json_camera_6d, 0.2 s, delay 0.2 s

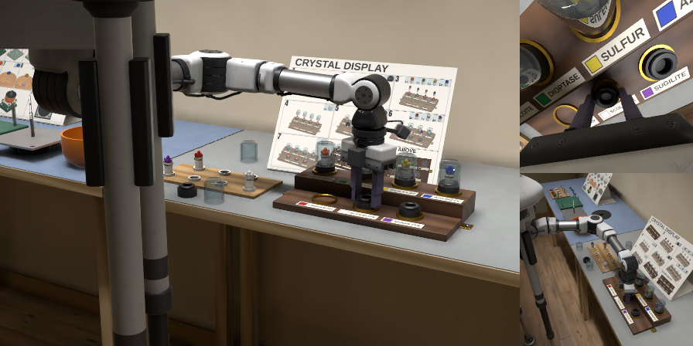R 220 52 1589, 0 96 30, 64 23 -73, 43. Base. Camera 1355, 0 -96 -29
{"arm": {"position": [0.220, 0.052, 1.589], "rotation": [0.767, -0.191, 0.613, 0.642, 0.227, -0.732], "gripper": 0.043}, "base": [0.000, 0.000, 0.000]}

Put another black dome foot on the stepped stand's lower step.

{"arm": {"position": [0.220, 0.053, 1.589], "rotation": [0.767, -0.190, 0.613, 0.642, 0.225, -0.733], "gripper": 0.064}, "base": [0.000, 0.000, 0.000]}
